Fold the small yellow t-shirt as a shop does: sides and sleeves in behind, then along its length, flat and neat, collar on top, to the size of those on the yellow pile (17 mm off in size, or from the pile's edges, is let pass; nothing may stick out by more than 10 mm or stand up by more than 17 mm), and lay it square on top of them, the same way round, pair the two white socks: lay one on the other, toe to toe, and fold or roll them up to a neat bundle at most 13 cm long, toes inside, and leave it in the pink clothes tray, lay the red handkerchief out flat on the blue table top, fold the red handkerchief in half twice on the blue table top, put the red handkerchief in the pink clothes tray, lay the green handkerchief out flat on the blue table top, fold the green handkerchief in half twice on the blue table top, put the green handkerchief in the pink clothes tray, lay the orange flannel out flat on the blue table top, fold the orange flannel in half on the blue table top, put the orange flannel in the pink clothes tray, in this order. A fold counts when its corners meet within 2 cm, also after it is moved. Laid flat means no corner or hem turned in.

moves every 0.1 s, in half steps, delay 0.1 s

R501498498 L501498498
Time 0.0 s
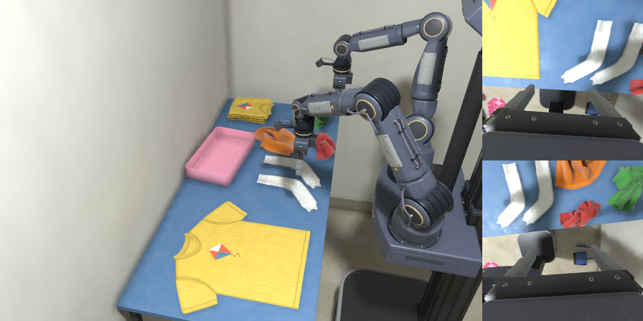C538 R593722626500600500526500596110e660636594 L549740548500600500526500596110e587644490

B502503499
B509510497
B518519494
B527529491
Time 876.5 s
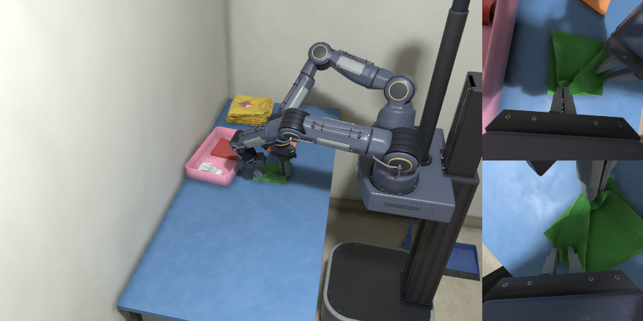C538 R541794599511596473440528575020e579685653 L514792595533592521593472477001e541692538

R501498498498500499500
hold
R503496499497500497500
R503494499495500496497
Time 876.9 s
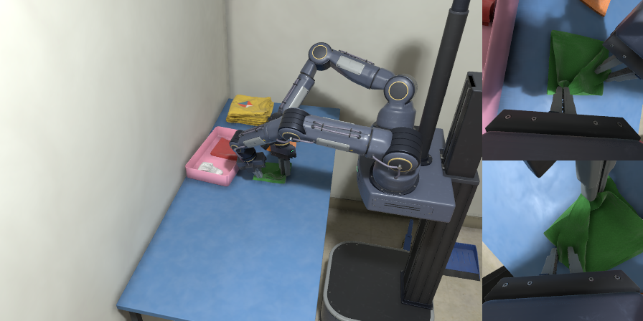C538 R541794599512595472440529575020e579685654 L514792595533592521593472477001e541692538

R503494499495500496500
hold
R503494497499500497500
R503494497499500497505
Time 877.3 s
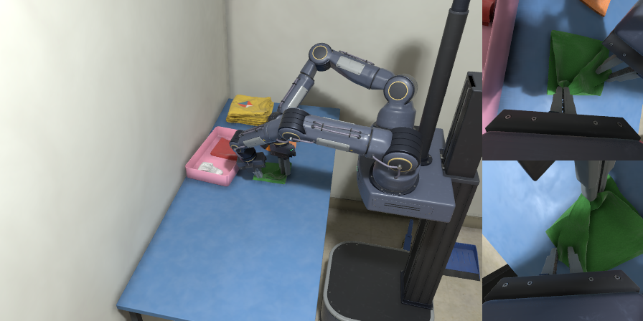C538 R541793599514594469441533574017e579686655 L514792595533592521593472477001e541692538

R503496499498500499500
R503498499
hold
hold
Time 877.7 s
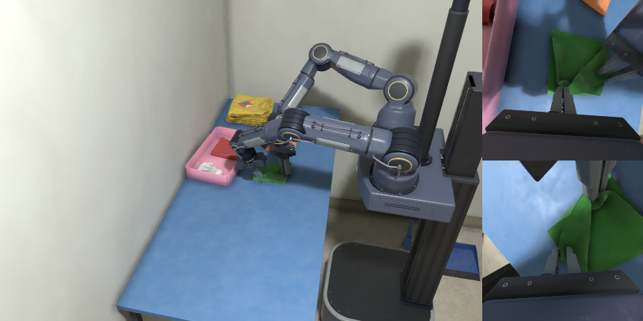C538 R542792599514594468441534574015e580686656 L514792595533592521593472477001e541692538

hold
R500498500502500501495
R500498500502500501493
R500498500503500503500
hold
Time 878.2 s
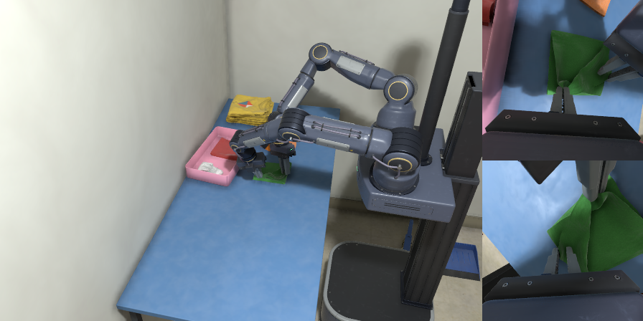C538 R541792599513595470441532574006e580686655 L514792595533592521593472477001e541692538

R503498499503500503488
hold
hold
R500500500502500501500
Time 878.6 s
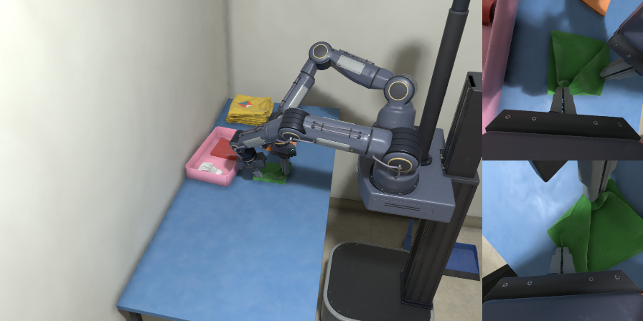C538 R541792599512595471441530574002e579685654 L514792595533592521593472477001e541692538

hold
hold
hold
R502496501
R499492502
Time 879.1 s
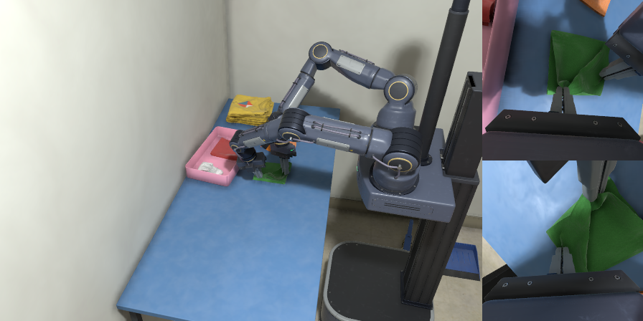C538 R541792599512595472440530575002e579684654 L514792595533592521593472477001e541692538

R499486504
R496484505
R498482506502500501500
R498482506
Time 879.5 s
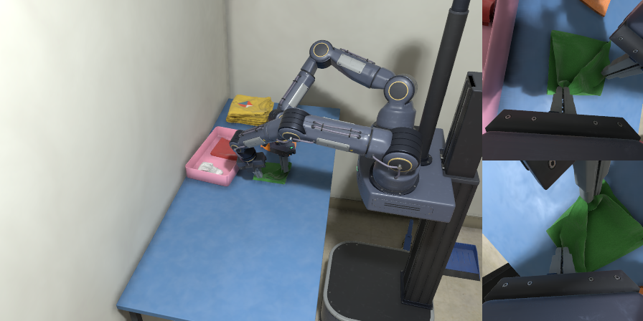C538 R540789600512595472440529575002e580682655 L514792595533592521593472477001e541692538

R496480505501500503500
R496482505
R499486502
R500490500
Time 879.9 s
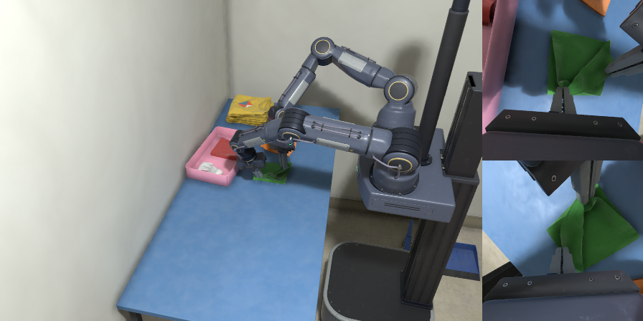C538 R540786602511596472440528575002e581680655 L514792595533592521593472477001e541692538

R500494500502500501500
hold
hold
R499494504
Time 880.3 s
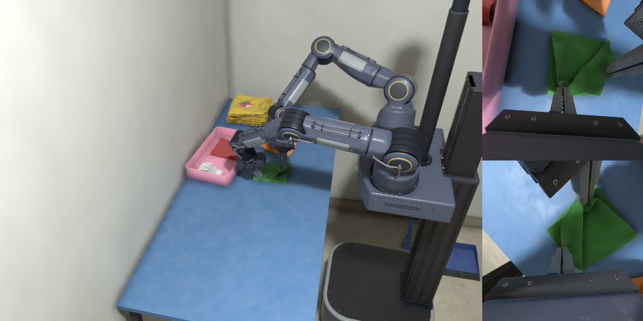C538 R539785602511596473440528575002e581679655 L514792595533592521593472477001e541692538

R494488506
R489482513
R485480518
R482482521
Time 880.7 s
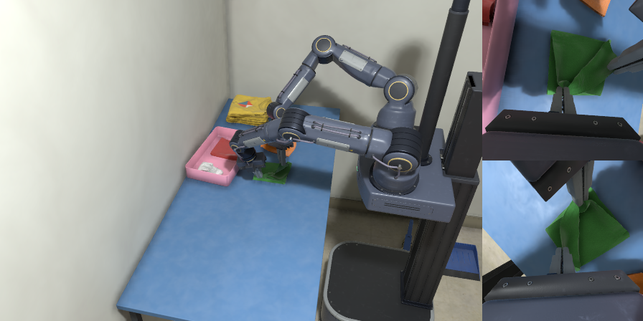C538 R537782604511596473440528575002e582678656 L514792595533592521593472477001e541692538

R480486523
R477490526
R476492528
R474496527e499524508
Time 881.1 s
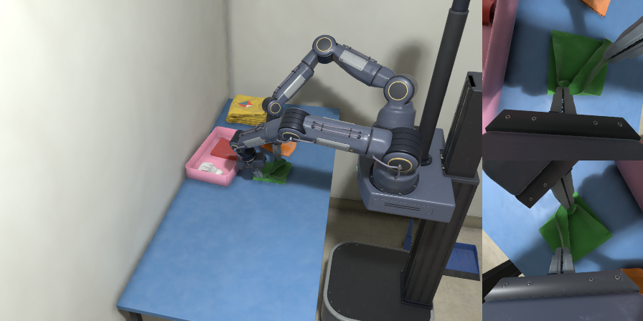C538 R531780611511596473440528575002e583679657 L514792595533592521593472477001e541692538

R475500525498500499500e496526505
R477506526e493528502
R477510526
R480514523498500499500
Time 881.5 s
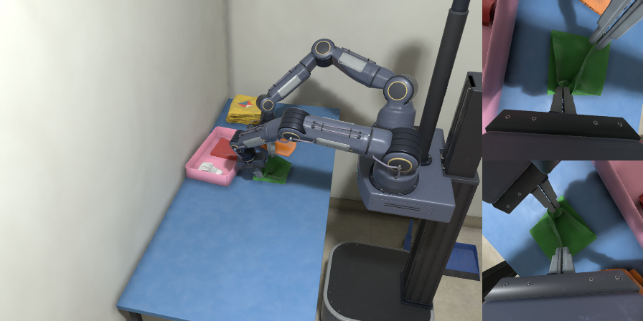C538 R526781616511595472440529575002e582684658 L514792595533592521593473477001e541692538

R478516522
R480522521499500497500
R481526519499500497500
R487526515
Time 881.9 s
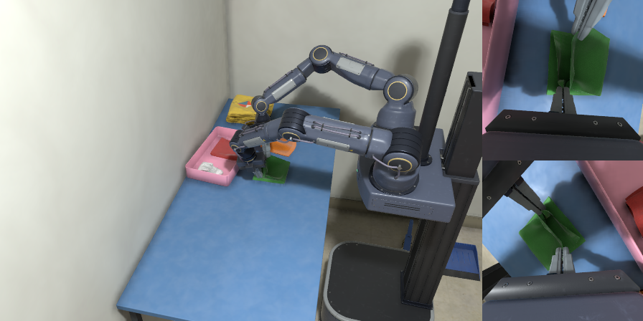C538 R522786620513595470441532574002e580692657 L514792595533592521593473477001e541692538

R490524511
R496520507
R496514505
R499508502
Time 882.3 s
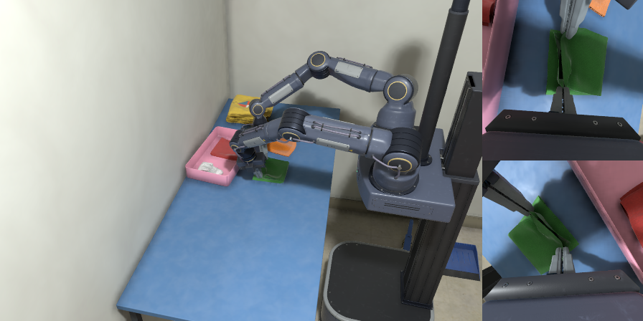C538 R520791622513595470441532574002e579696656 L514792595533592521593472477001e541692538

hold
hold
hold
L501500498
R501500498 L501500498497500501500
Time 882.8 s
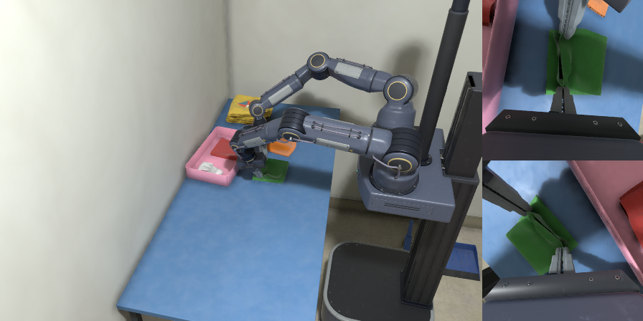C538 R520791622513595470441531574002e579696656 L514792595533592522593473477001e541692538

R501502498 L501500498493502502500
R501504496 L501502498491504503500
R503504497 L501502498489504502500
R503504497 L501500498489502502500
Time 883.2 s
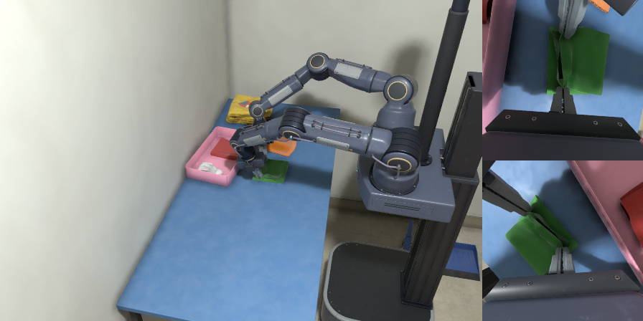C538 R520792622513595470441531574002e578697655 L513792595531594515593473477001e542693541

R503502497 L501500498491502501500
R501502496 L501500498495502503500
hold
hold
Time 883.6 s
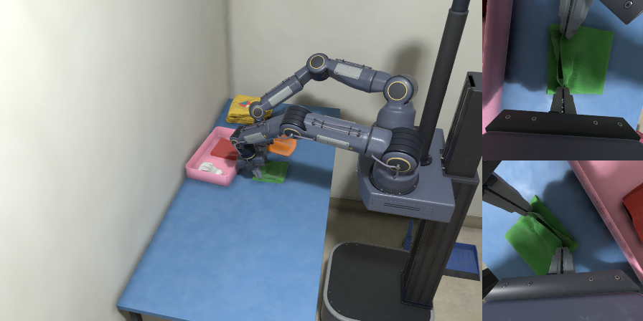C538 R520793622513595470441531574002e578697655 L513793595530595511593473477001e543693544

hold
L500498500500500500510
L496496501500500500519
L493494502
L491492501500500500524
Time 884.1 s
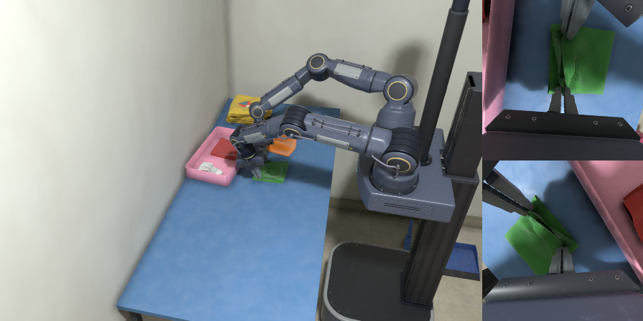C538 R520793622513595470441531574002e578697655 L512792595530595511593473477020e543694544

L491488501
L491486501499500502503
L496484501499500504500
L497480501499502504500
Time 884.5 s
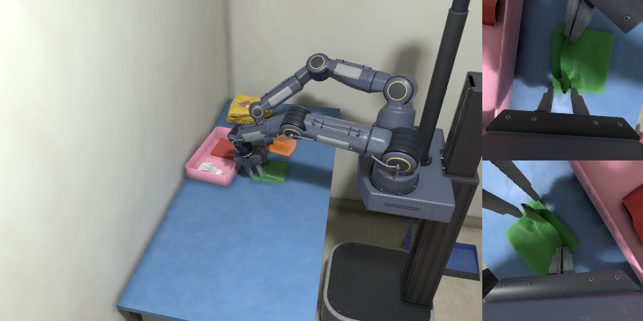C538 R520793622513595470441531574002e578697655 L510789596529595510594474477032e543694545

L500480500498502506500
L503482499498500506504
L503482497500500506500
L504482495499500508500
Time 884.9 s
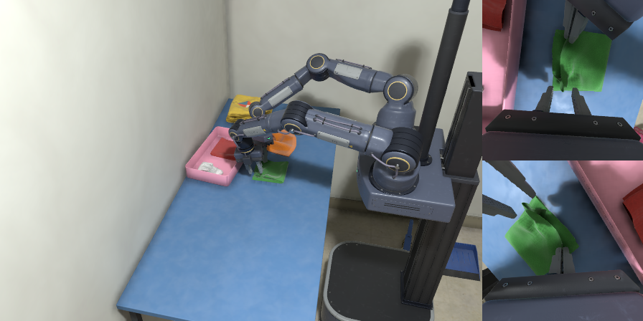C538 R520793622513595470441531574002e578697655 L510786596525596509595477477036e544688545

L504482495499500508500
L506482496499500508500
L506482494500502506500
L508484494498502506503
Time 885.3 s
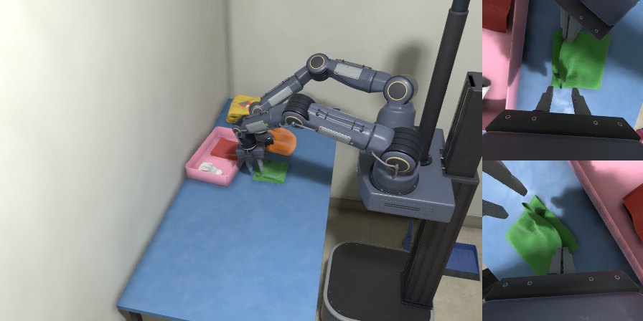C538 R520793622513595470441531574002e578697655 L510782595520598508596483476036e545681544

L508488494498500506500
L506492496
hold
L503498499
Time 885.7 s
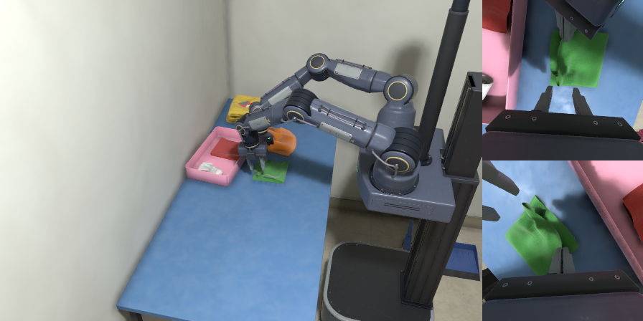C538 R520793622513595470441531574002e578697655 L511781595517598508596485476039e546678543

L503498499
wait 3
R502498501
hold
R499498502
R499500502
R499500502
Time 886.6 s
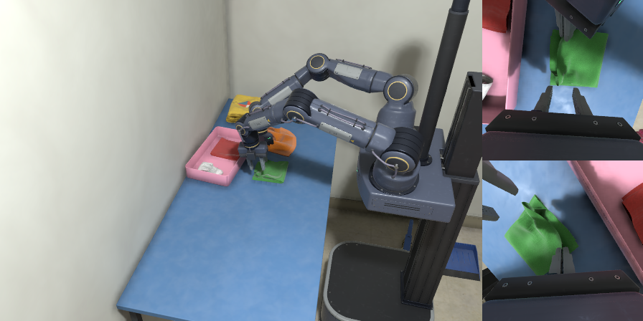C538 R520793622513595470441531574002e578698655 L511781595517598508596485476039e546678543

R499500504
hold
R499498502
hold
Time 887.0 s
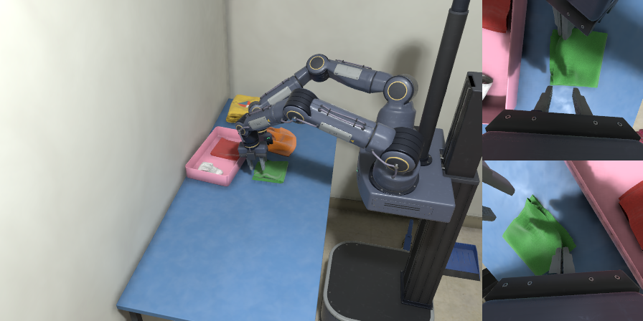C538 R519793623513595470441531574002e578698655 L511781595517598508596485476039e546678543

R503498499
hold
hold
R499498502500500500510
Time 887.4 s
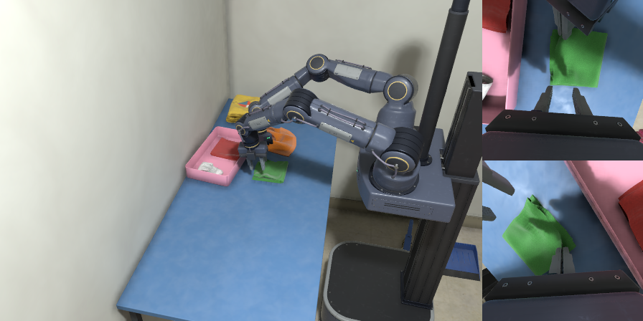C538 R519793623513595470441531574002e578698655 L511781595517598508596485476039e546678543

R497496503500500500519
R496492505
R493490508500500500527
R495488509
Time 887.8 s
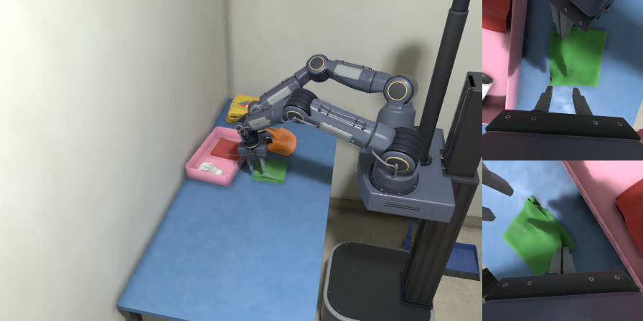C538 R518793624513595470441532574002e578698655 L511781595517598508596485476039e546678543

R496488505501500503530
R497484503503500503500
R499482502505500504526
R502480501505496504500
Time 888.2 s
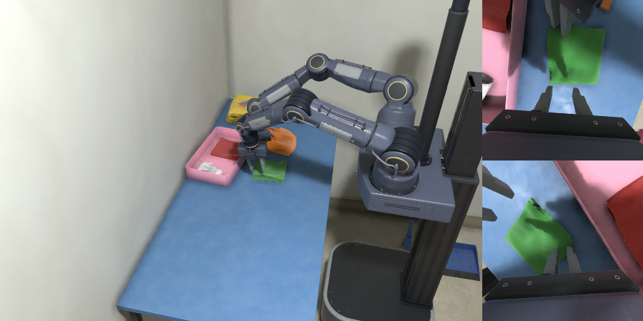C538 R517790626512595471440530575030e578696655 L511781595517598508596485476039e546678543

R502480501505492504500
R503482499504488506500
R504484499504484506500
R507482498504482508500
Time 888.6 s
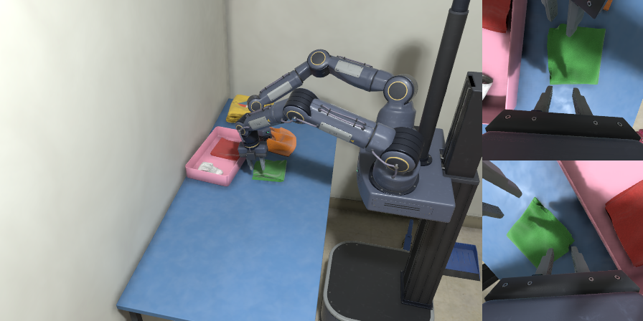C538 R517786626510596475435525571035e579691655 L511781595517598508596485476039e546678543

R508484496504482506503
R510484495504482506500
R511484493504482506504
R511486493504484508500
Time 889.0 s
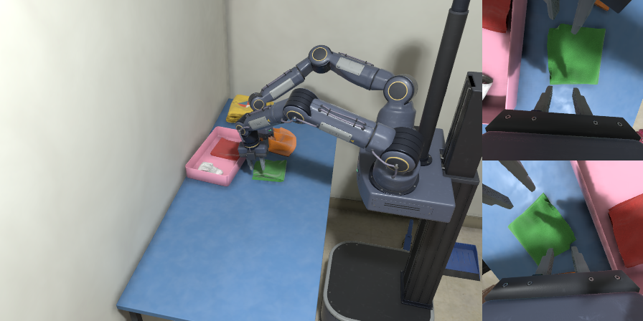C538 R519783625509598480424520562037e580687656 L511781595517598508596485476039e546678543

R511486493503484505500
R510490495503488503500
R508492496503492503500
hold
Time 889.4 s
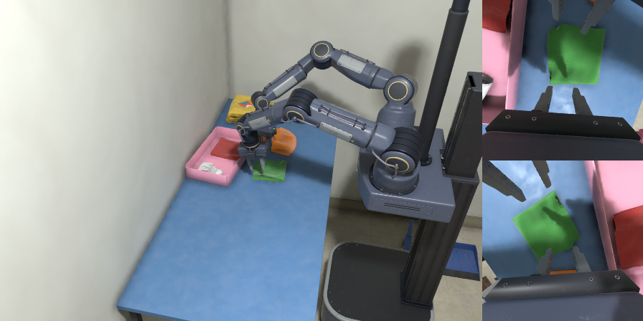C538 R520781624507598483418516555039e581684656 L511781595517598508596485476039e546678543

hold
hold
R501500496500502500497 L508498496501500503500
R501504492502504501491 L515496494
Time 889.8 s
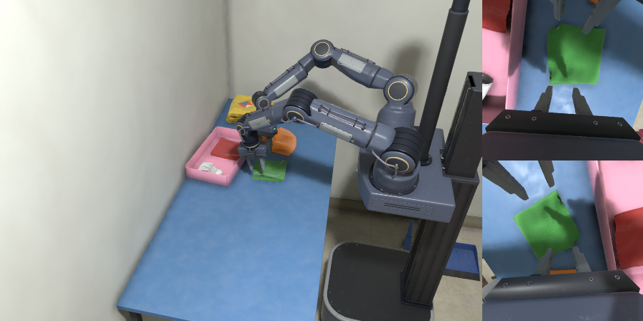C538 R521781624507598483417515554039e581683656 L511781595517598508596485476039e546677543

R500508487504508501500 L523494493501498504500
R498510487504510501483 L530494491502498507500
R498512487504512501500e491510490 L535494491502498507500
R500514487506514502493e491510490 L537494491502498507500
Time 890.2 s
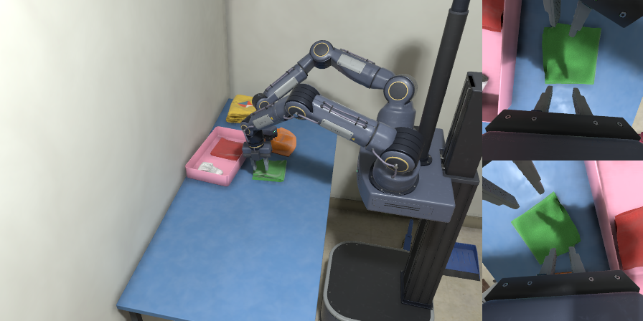C538 R520783622505599485421513559022e580684654 L516780593513599509597489477039e548671542

R499514489506514502500 L539496492502496507500
R500514494506514502496 L539496492502496507500
R501514498504514501500 L538498494500498506500
R503514499503512499497 L540500494500498506500
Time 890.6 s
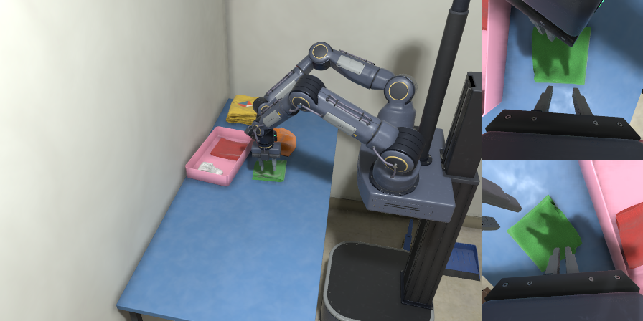C538 R520787620503599489427510568011e578684652 L524780592508599510598494480039e551663542

R503514499503512499500 L539500496499496508500
R501514498503512499495 L539502496499496508500
R501514498502512501500 L537502498500498506500
R501512498504510501500 L534502501501498504500
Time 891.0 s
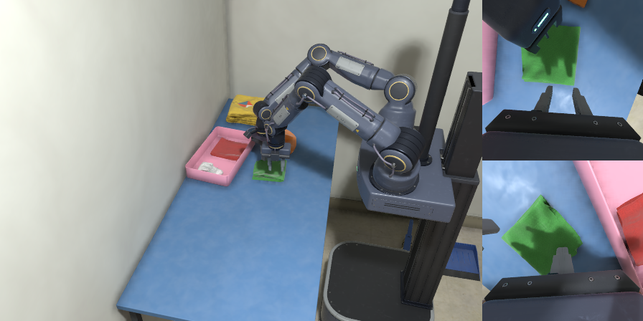C538 R520790620503599490434510574000e577686651 L532780591502599510598500482039e556658545

R503510499502508501500 L527502501499498504500
R503506499502506501500 L519502500499498504500
R502502501 L511500499
hold
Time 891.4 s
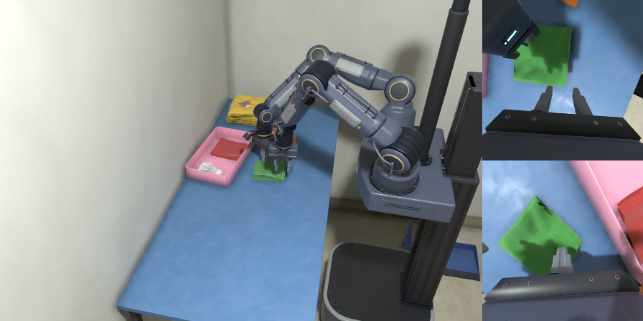C538 R520792620502600491438508578000e576686650 L537781592499600510599502483039e559656549

hold
R500500500 L501500498
R500502500
R499506502
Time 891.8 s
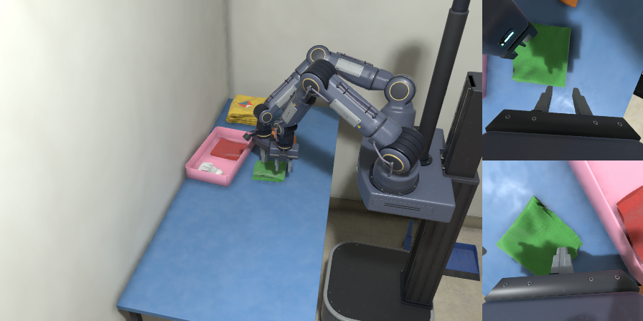C538 R520792621502600492438508578000e576686650 L537781591499600510599502483039e559657549

R499508502
R499506504
R498504506
R496502505
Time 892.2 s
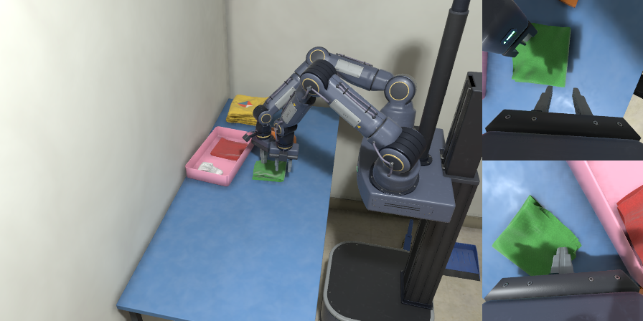C538 R519794622502600492438508578000e576688650 L537781591499600510599502483039e559657549

R496500505
R496498507
R496498507
R494500506
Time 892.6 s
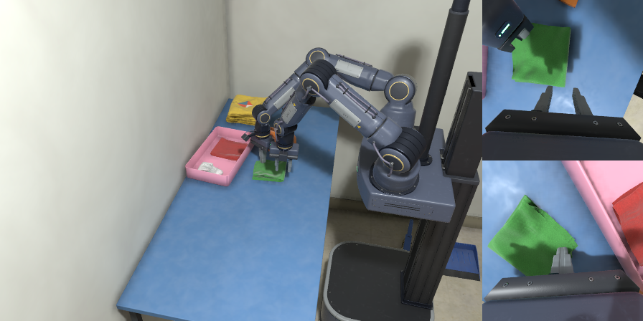C538 R518794623502600491438508578000e576689650 L537781591499600510599502483039e559657549

R493500508
R493498508
R496498507
R496498507
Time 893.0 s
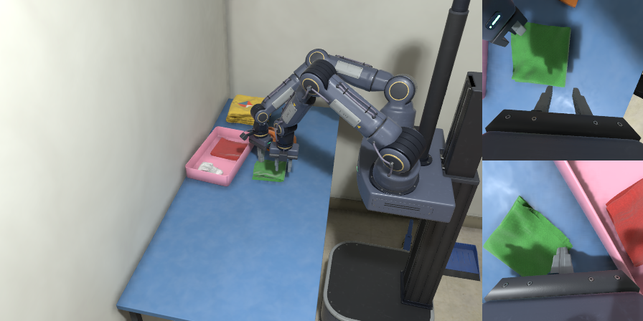C538 R516795625502600491438508578000e576690650 L537781591499600510599502483039e559657549

R493498508
R493498508
R493500508
R495498509
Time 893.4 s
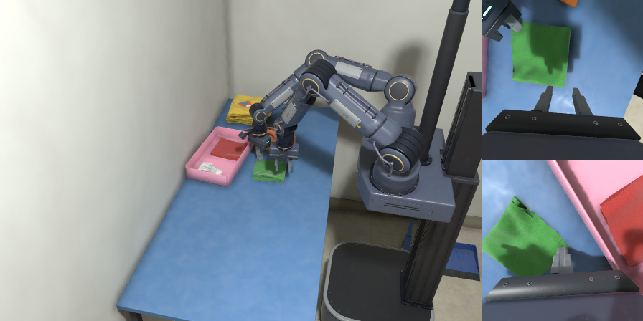C538 R514795627502600491438508578000e576692650 L537781591499600510599502483039e559657549

R495498509
R493498508
R493500508
R496500507
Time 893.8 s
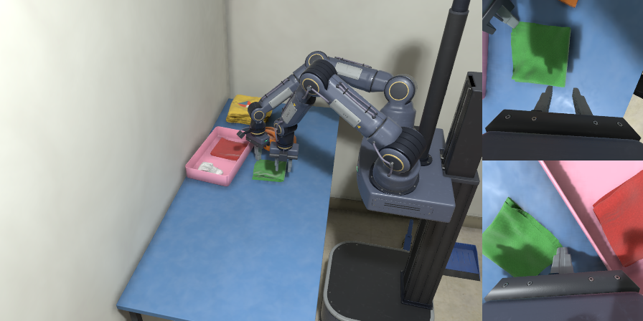C538 R513795629502600491438508578000e575693650 L537781591499600510599502483039e559657549

R496498505
R496496505
R498492506
R499490504
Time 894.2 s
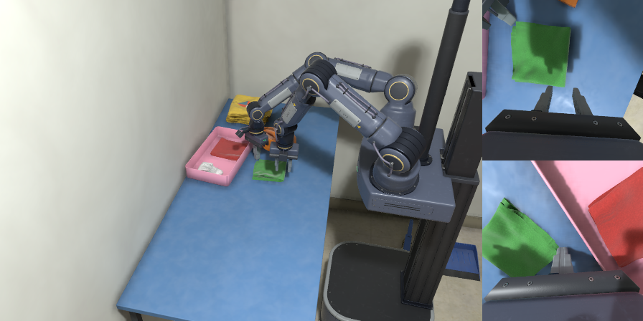C538 R512794631502600491438508578000e575693650 L537781591499600510599502483039e559657549

R499488502
R497490501
R500492500
hold
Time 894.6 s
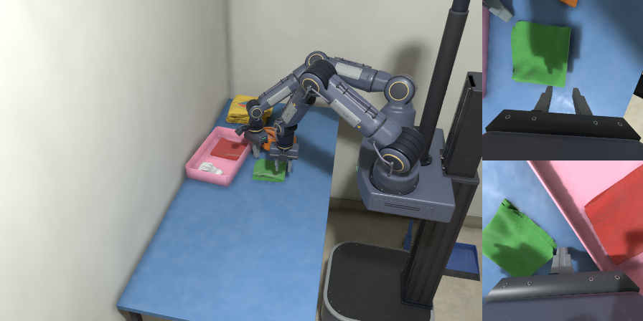C538 R511792631502600491438508578000e576693650 L537781591499600510599502483039e559657549

R503496499
hold
hold
R505494497500496500500
R508488494500494500510
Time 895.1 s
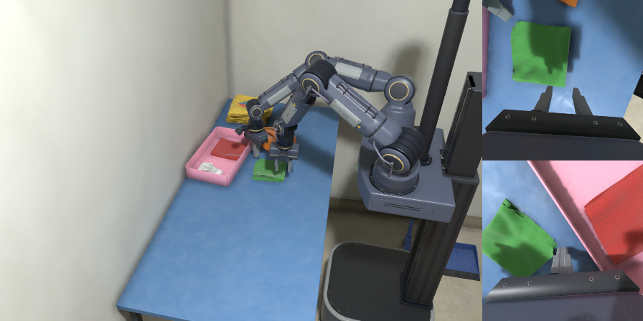C538 R511792631502600491438508578000e576692651 L537781591499600510599502483039e559657549

R513480492497490501508
R518474489497486501510
R522474491499482504500
R525478489499482504506
